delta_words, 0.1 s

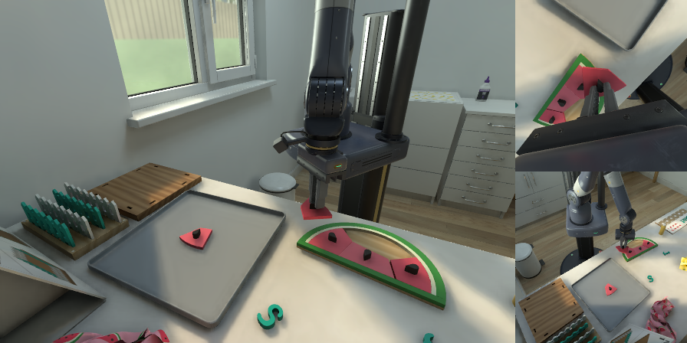R 121 320 499, -1 100 -1, -37 0 93, 12. Base. Camera 1209, -2 44 90, 100 4 0

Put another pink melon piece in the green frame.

R right 44 near 15 ccw 18 close 12 B500500500
